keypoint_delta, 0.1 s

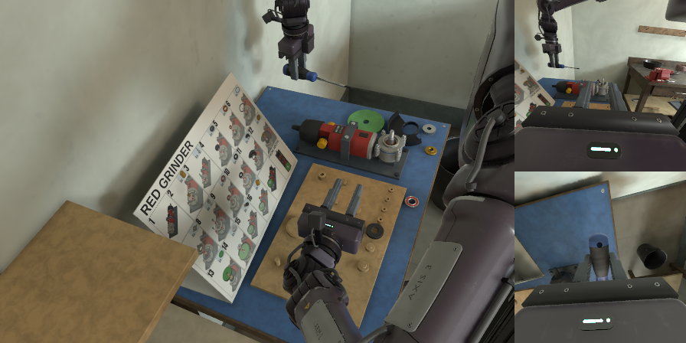R 23 782 1040, 0 100 0, 55 0 84, 32. L 93 695 545, 43 0 90, 90 0 -43, 30. Base. Camera 898, -9 75 66, 99 12 0

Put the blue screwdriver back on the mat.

R494535505516500526482500474 L499500500 B500500500
